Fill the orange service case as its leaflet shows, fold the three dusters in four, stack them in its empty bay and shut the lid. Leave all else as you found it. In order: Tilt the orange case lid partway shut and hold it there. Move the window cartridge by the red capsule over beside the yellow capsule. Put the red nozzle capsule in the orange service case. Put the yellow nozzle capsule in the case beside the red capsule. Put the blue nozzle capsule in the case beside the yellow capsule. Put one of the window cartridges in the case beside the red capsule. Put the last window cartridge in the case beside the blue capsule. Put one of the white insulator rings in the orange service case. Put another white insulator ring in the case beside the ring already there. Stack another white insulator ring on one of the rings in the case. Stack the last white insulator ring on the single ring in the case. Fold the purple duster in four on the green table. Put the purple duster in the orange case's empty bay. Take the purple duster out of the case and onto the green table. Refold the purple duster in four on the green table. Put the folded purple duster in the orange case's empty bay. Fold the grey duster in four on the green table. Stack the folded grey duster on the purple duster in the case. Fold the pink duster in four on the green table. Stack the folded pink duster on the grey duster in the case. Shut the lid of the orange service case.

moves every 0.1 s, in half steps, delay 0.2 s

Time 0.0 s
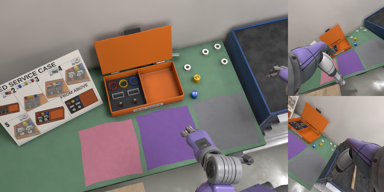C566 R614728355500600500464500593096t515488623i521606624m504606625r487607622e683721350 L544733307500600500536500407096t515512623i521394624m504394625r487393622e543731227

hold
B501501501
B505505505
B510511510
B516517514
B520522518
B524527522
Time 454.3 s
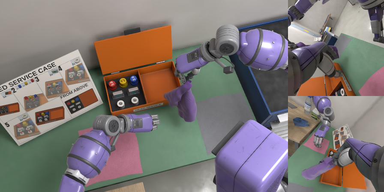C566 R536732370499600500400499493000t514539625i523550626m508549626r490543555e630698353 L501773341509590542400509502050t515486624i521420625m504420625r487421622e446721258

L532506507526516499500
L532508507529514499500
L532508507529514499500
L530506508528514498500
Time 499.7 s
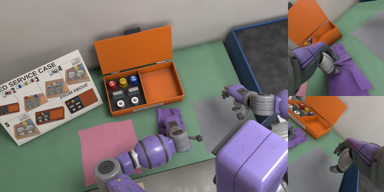C566 R589788370499600501459499591047t515516624i524578625m507578625r490540566e673725332 L531820351500600501520501402022t515469623i521434625m504431625r488434622e469762292

Lt500497500m500503500r500503500
Lt500497500i500503500m500503500r500503500
hold
Lt500497499i500503500m500502500r500502500
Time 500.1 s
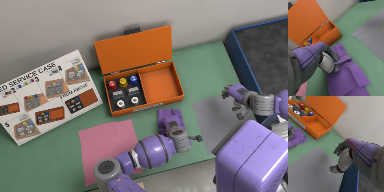C566 R589788370499600501459499591047t515516624i524578625m507578625r490540566e673725332 L531820351500600501520501402014t515465623i521438624m504434624r488437622e469762292

Lt500497499i500503500m500502500r500503500
Lm500502500
Lt500498500i500502500m500502500
Lt500498500r500501500
Lt500498500i500502500m500501500r500502500
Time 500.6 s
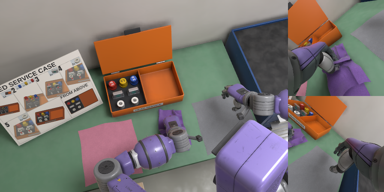C566 R589788370499600501459499591047t515516624i524578625m507578625r490540566e673725332 L531820351500600501520501402008t515462622i521441624m504438624r488441622e469762292

Lt500497499m500502500
Li500502499r500502500
Li500502499
Lr500501500
Lt500498500i500502500
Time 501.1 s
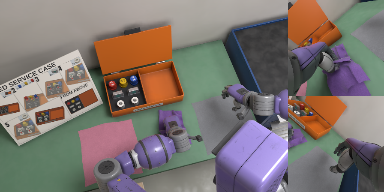C566 R589788370499600501459499591047t515516624i524578625m507578625r490540566e673725332 L531820351500600501520501402005t516461622i521443624m504439624r488442622e469762292

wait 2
Lt500497499m500501500r500501500
Li500503499m500502500
Lt501491497i500506498m500503499
Lt502487495i500508497m500504499r500501500
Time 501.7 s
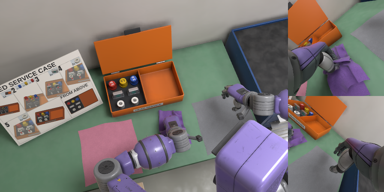C566 R589788370499600501459499591047t515516624i524578625m507578625r490540566e673725332 L531820351500600501520501402003t515460622i521444624m504440624r488444622e469762292

Lt502487495i500508497m500504499
Lt501487495
Lt501487495r500501500
Li499509497m500504499
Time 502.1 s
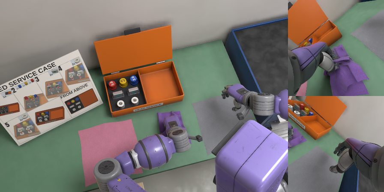C566 R589788370499600501459499591047t515516624i524578625m507578625r490540566e673725332 L531820351500600501520501402001t516459622i521444624m504442624r488445622e469762292

Lt501486495r500501500
hold
Li499510497r500502500
Lm500505498
Lt502485494
Li500511496
hold
L500498497e500492503
L500488497r500501499e496488505
L499478498e495486503
L499472498e495488503
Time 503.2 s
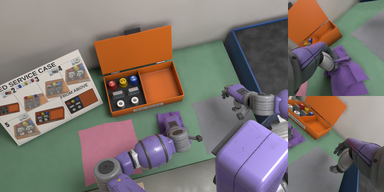C566 R589788370499600501459498591047t515516624i524578625m507578625r490540566e673725332 L531819351500600500520500402000t516459623i521444625m504443624r488447622e469761292

L501462502e495482506
L500456503e496478508
L498446504e494474509
L499442506e494472509
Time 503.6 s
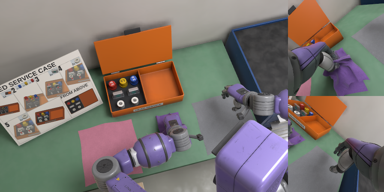C566 R589788370499600501459499591047t515516624i524578625m507578625r490540566e673725332 L531813351500600500520500402000t516459623i521444625m504443624r488447621e468757293

L498444504e495472511
L499442506e496470512
L496448512500498500500e499472513
L496450525e500472514
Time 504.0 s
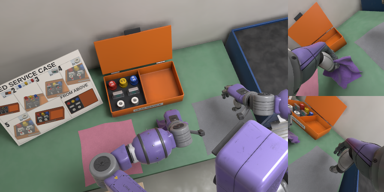C566 R589788370499600501459499591047t515516624i524578625m507578625r490540566e673725332 L531799352500600500520500402000t516459623i521444625m504443624r488447621e467751295

L492462537
L488476545500498500500
L487486551503496500500
L486490554
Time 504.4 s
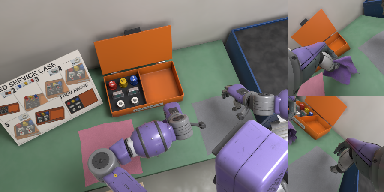C566 R589788370499600501459499591047t515516624i524578625m507578625r490540566e673725332 L529791359500600501521501402000t516459623i521444625m504443624r488447621e467747298

L490494544
L493496522
hold
L500500500502498499500
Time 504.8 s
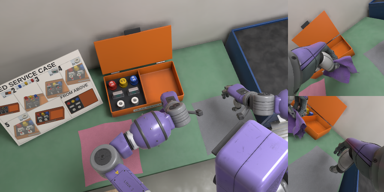C566 R589788370499600501459499591047t515516624i524578625m507578625r490540566e673725332 L527790368499600501523501403000t516459623i521444625m504443624r488447621e469746301

hold
hold
hold
hold
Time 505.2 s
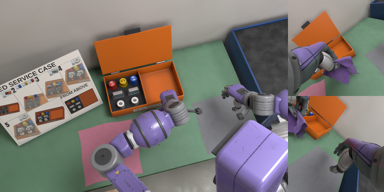C566 R589788370499600501459499591047t515516624i524578625m507578625r490540566e673725332 L527790368500600502524502403000t516459623i521444625m504443624r488447621e469746301

hold
hold
hold
hold
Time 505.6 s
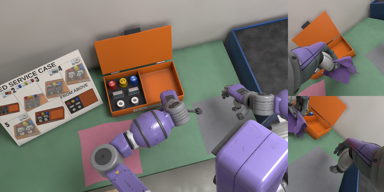C566 R589788370499600501459499591047t515516624i524578625m507578625r490540566e673725332 L527790368500600502523502403000t516459623i521444625m504443624r488447621e469746301

hold
L493500522
L488500545e512490514
L486502556501500502500e515490518
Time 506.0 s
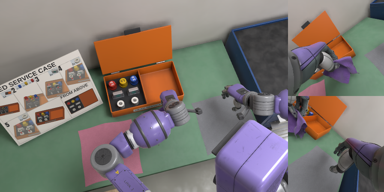C566 R589788370499600501459499591047t515516624i524578625m507578625r490540566e673725332 L527790368500600502523502403000t516459623i521444625m504443624r488447621e470746301

L486506554e517496517
L486508554e517500517
L486504554503498500500e519498516
L486508554e522500517
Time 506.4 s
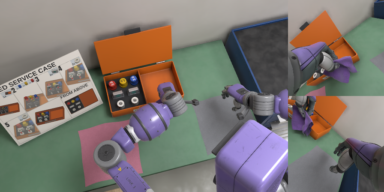C566 R589788370499600501459499591047t515516624i524578625m507578625r490540566e673725332 L524791379499600502523502403000t516459623i521444625m504443624r488447621e473745305

L487508551503500500500e520502515
L490516544e519506513
L491520533502500499500e514508510
L493522525
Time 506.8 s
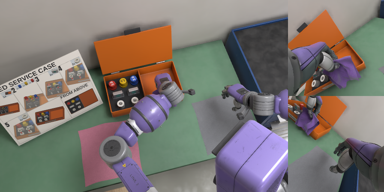C566 R589788370499600501459499591047t515516624i524578625m507578625r490540566e673725332 L521792391499600503524503403000t516459623i521444625m504443624r488447621e478745308

L493524525500500500500
L495522523
L495524523
L495524523499500498500
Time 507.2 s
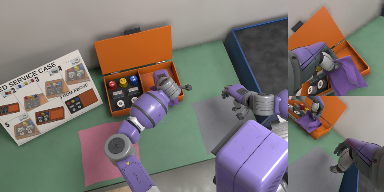C566 R589788370499600501459499591047t515516624i524578625m507578625r490540566e673725332 L520798397499600502524503403000t516459623i521444625m504443624r488447621e481747310

L495524523
L493526522
L494528519498500501500
L495528518
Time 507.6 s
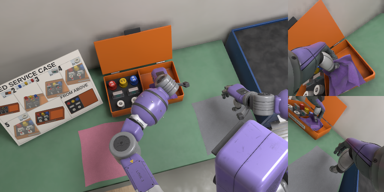C566 R589788370499600501459499591047t515516624i524578625m507578625r490540566e673725332 L519802401500600502524502403000t516459623i521444625m504443624r488447621e485749312

L498528518497500500500
L495530518
L494528519497500500500
L494528519496500498500
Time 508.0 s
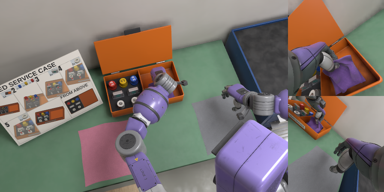C566 R589788370499600501459499591047t515516624i524578625m507578625r490540566e673725332 L518808405500600499524499403000t516459623i521444625m504443624r488448621e491751314

L495528518494500499500
L497528520494500499500
L497528520494500499500
L496518512
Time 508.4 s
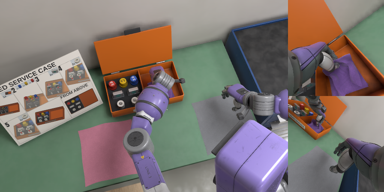C566 R589788370499600501459499591047t515516624i524578625m507578625r490540566e673725332 L517814409501600496524496403000t516459623i521444625m504443624r488447621e499752317

hold
L500500500500500500500
hold
L500500500
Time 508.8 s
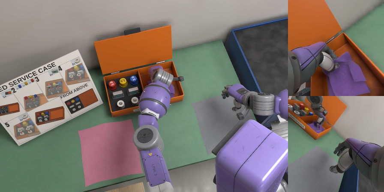C566 R589788370499600501459499591047t515516624i524578625m507578625r490540566e673725332 L516817411501600494524493403000t516459623i521444625m504443624r488447621e504752318

hold
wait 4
Lt501493497i500505498m500500499r499495501
Lt500507501i500494500m500492501r500488501
Lt499516502i500487501m500488501r500490500
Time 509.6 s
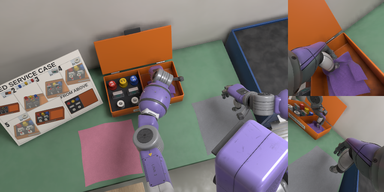C566 R589788370499600501459499591047t515516624i524578625m507578625r490540566e673725332 L516817411501600493524493403000t516459623i521444625m504443624r488447621e504752318

Lt499518502i500486501m500489501r500488500
Lt499512501i500491500
Li500497500m500498500
Lt500501500
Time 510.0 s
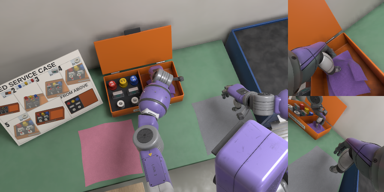C566 R589788370499600501459499591047t515516624i524578625m507578625r490540566e673725332 L516817411501600493524493403029t515475624i521431625m504431625r487432622e503752318

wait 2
L500498500
hold
L500496500
L500496500
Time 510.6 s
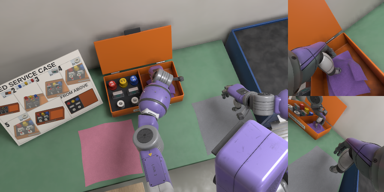C566 R589788370499600501459499591047t515516624i524578625m507578625r490540566e673725332 L516817411501600494524493403030t515476624i521430626m504430625r487431622e503752318

L500496503
hold
hold
hold
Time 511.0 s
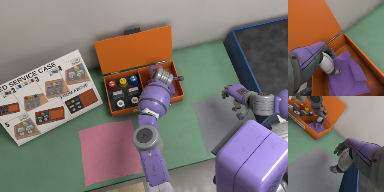C566 R589788370499600501459499591047t515516624i524578625m507578625r490540566e673725332 L516816411501600494524493403030t515476624i521430626m504430625r487431622e504752319

L500480503
L498462504
L498452501506500501500
L500456497508500501500e463480492
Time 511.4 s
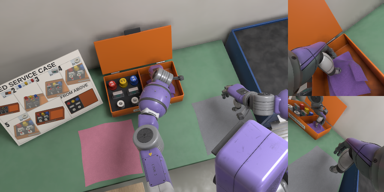C566 R589788370499600501459499591047t515516624i524578625m507578625r490540566e673725332 L516814412501600494524493403030t515476624i521430626m504430625r487431622e502750319

L500456493508500501500e461480491
L499456488506500501500e461482491
L499460481504500502500
L500460476503500500500
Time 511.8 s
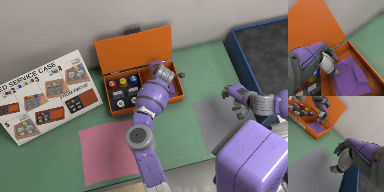C566 R589788370499600501459499591047t515516624i524578625m507578625r490540566e673725332 L516804411500600499524499403030t515476624i521430626m504430625r487431622e494746317

L500462473
L499466471500500500500
L498466470501500502500
L498468472
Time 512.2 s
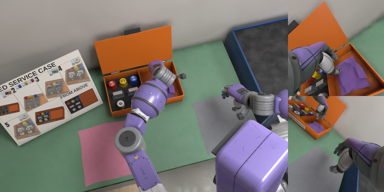C566 R589788370499600501459499591047t515516624i524578625m507578625r490540566e673725332 L516796406500600501524501403030t515476624i521430626m504430625r487431622e486744314

L499480481
hold
L500500500
hold
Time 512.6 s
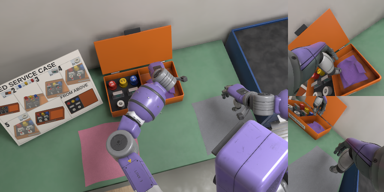C566 R589788370499600501459499591047t515516624i524578625m507578625r490540566e673725332 L516791401499600502524502403030t515476624i521430626m504430625r487431622e482743311

R503500500t500501500i500499500m500499500 L503500498t500503500i500498500m500497500r500497500
R516504501500504500500 L522500479t500508500i500493500m500492500r500492500
R530508501500506500500 L542500458i500493500
R539512499500508500500 L553500447e490502493
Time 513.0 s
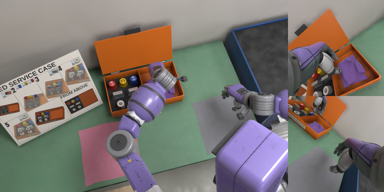C566 R589788370499600501459499591047t515516624i524578625m507578625r490540566e674726331 L516790400499600502524502403033t515477624i521429626m504429625r487429622e481743311

R542512500500508500500 L555500446e494500495
R540510501500508500500 L553502450e499504498
R538512502500508500500 L556504451e504508502
R537514501499508498500 L557508452e510510503
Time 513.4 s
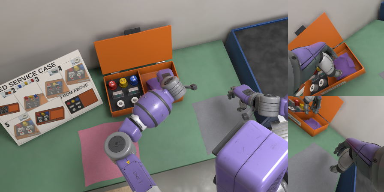C566 R597790370499600501464499593046t515517624i524577625m507577625r490540566e679728324 L527790390499600502524502403046t515484624i521423626m504423625r487423622e480744310

R536516499500508497500 L556510455e513512505
R535518497500508500500 L559516456e520514508
R534522496500506500500 L558520457497502500500e521516509
R531524495500506500500 L559518458e527516510
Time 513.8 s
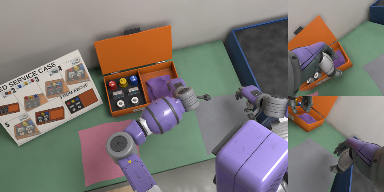C566 R605793370500600501470499595046t515517624i524577625m507577625r490540566e682730318 L539792380499600502524502403046t515484624i521423626m504422625r487423622e483746311

R527530493500506500500 L559522458e530518511
R523532491500506500500 L560520460
R521532492499506498500 L560520460
R517536493 L559526458499502498500
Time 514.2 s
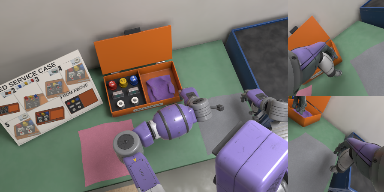C566 R611799369500600501474499597046t515517624i524577625m507577625r490540566e684731313 L551796371499600502523502403046t515484624i521423626m504422625r487423622e489750314

R510536497500502500500 L554528459
R506538498 L545538463
R503540498500502500500 L536550467498500501500e527526500
R502542499 L522562472e518528495
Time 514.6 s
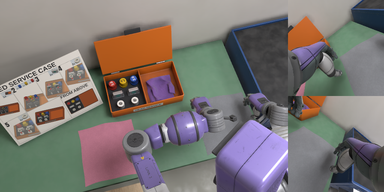C566 R615806368500600501477500597046t515517624i524577625m507577625r490540566e684731313 L563802362500600501522501403046t515484624i521423626m504422625r487423622e496756315

R500538500 L512566479e509530489
R499532498 L504552488
R500524500 L499530496
R500520500 L500520500
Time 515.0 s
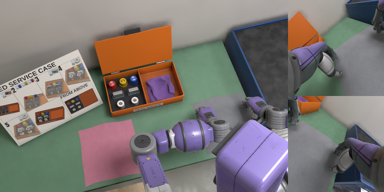C566 R615815368500600501477500597046t515517624i524577625m507577625r490540566e682732318 L567815357500600500522501403046t515484624i521423626m504422625r487423622e499761313

R500518500 L500520500
R500514500 L500514500
R500510500 L500510500
R500506500 L498506501
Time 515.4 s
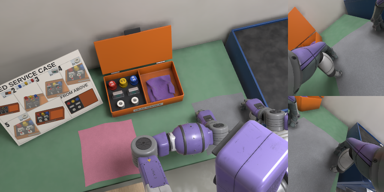C566 R615819368500600501477500597046t515517624i524577625m507577625r490540566e681732320 L567819356500600500522500403046t515484624i521423626m504422625r487423622e500763312

R500504500 L500504500
hold
R501504502t501499500
Lt501500500
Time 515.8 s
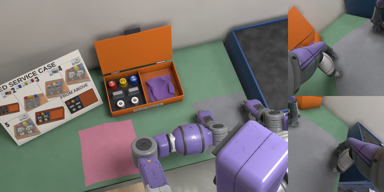C566 R615820368500600500477500597046t515516624i524577625m507577625r490540566e681732320 L567820357500600501522501403046t515484624i521423626m504423625r487423622e500764312

hold
Rt501502500i500497500m500498500 Lt501496500i500503500m500503500r500504500
Rt500505500i500495500m500496500 Lt500495500i500505500m500505500r500506500
Rm500496500 Li500505500
Ri500495500m500496500 Lt500495500i500505500m500505500r500504500
Rt501504500i500496500m500496500 Lt500496500i500504500m500504500
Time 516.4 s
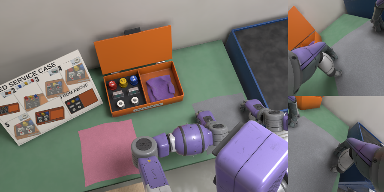C566 R615820368500600500477500597040t514518624i524573625m507574625r490540566e681732320 L567820357500600501522501403039t515481624i521427626m504427625r487428622e500764312

Rt501504500 Lt500496500
Rt501504500 Lt501496500i500503500m500501500r500505500
Rt501502500 Lt501492499i500505499m500502500r500506500
Rt501506499i499497499m500498499r500500499 Lt501490498i500507499m500503499
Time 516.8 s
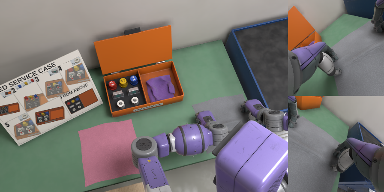C566 R615820368500600500477500597034t515521624i524570625m507570625r490540566e681732320 L567820357500600501522501403032t515477624i521430625m504430625r487431622e500764312

Rt501510498i499495499m500495499r500500497 Lr500504499
Lt500497500i500503500m500502500
Ri500496500r500500497 Lt500501500r500503500
Rt500503500m500498500r500500497 Lt500503501i500499501
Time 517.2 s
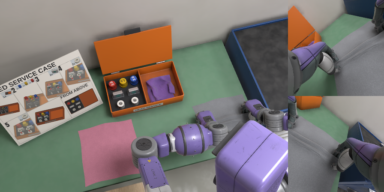C566 R615820368500600500477500597022t516529623i523565624m507566624r490540564e681732320 L567820357500600501522501403018t516468623i521437624m504433624r487437621e500764312

Rt500499500m500499500 Lm500501500r500502500
Rt500498501r500500497
Rm500500501r500501498 Lr500502500
Rt499497501i500500501r500501500
Rr500501502
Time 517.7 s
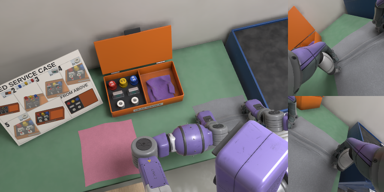C566 R615820368500600501477499597019t516530623i523563625m507564624r490541559e681732320 L567820357500600501522501403020t516471624i521437625m504435625r487440622e500764312

Rt500500501i500499500r500500503 Lt500499500i501500500m500501500
Rt500505499i500497499m500497499r500500501 Lt500495499i500502499m500502500
Rt501508499i500496499m499496499r500501498 Lt500492499i500504499m500503500
Rt501508498i500496499m499496499r500500497 Lt500493498
Rr500500497 Lt500495499i500503500m500502500r500501500
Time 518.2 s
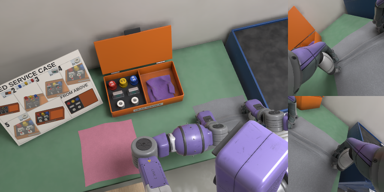C566 R615820368500600501477500597016t515531623i523561624m507563624r490541562e681732320 L567820357500600501522501403016t516469623i521438624m504436625r487441622e500764312

Ri500498500m500497500r500501497 Lt500497499i500503500m500502500r500502500
Rt500502500r500501498 Lt500498500
Ri500498500r500501498 Lt500498500m500502500r500502500
Rt500502500m500499500 Lt500497500i500502500
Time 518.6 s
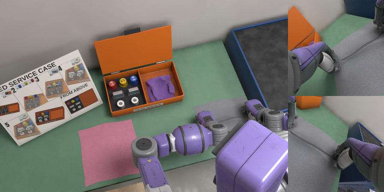C566 R615820368500600501477499597006t516537622i523558624m506559624r490542557e681732320 L567820357500600501522501403007t516463622i521442624m504439624r487442622e500764312

Rt500502500i500498500m500498500 Li500503499m500502500r500502500
Rt500502500i499498500 Lt500497499m500502500
Rt500502500 Lt500496499i499504499m500502500r500502500
Rt500502500i500498500m500498500
Rt500502500i500498500
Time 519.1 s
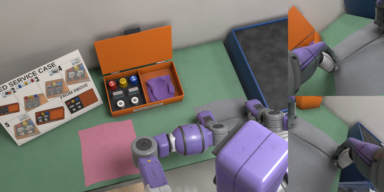C566 R615820368500600501477499597000t516540622i523555624m506556624r490543556e681732320 L567820357500600501522501403003t515461622i521443624m504442624r487445622e500764312

Rm500498500 Lm500502500r500501500
Rt500503499i500497499m500498499 Lt501496499i500504499
Rm500498499
Lr500501500
Ri499497500
Li500504499
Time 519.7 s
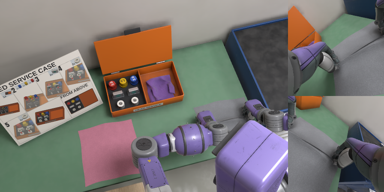C566 R615820368500600501477499597000t516541622i523554624m506554623r490543556e681732320 L567820357500600501522501403002t515461622i521444625m504443625r487446622e500764312

hold
Rt500504499m500499500 Lm500502499
R502500499500498500500t500506498i500497498m500498499 L500502500t501493498i500505498r500501500
R502488499500488500500t500511496i499494497m500496498 L500486500t502489497i500507498m500503499
R501476502501478502500m500495498 L498470501503498500500t502489496i499507497
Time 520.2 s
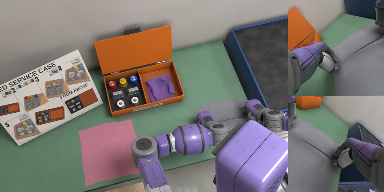C566 R615820368500600501477499597000t516540623i523553625m506553623r490543556e681732320 L567820357500600501522501403002t515461622i521444625m504443625r487447622e500764312

R499464506501478502500t500511496 L496458508t502489496i499508497m500504498
R496462508500484500500 L494460512r500501500e496476512
R493462515 L493462517
R491464519500502500500 L492464520m501504499
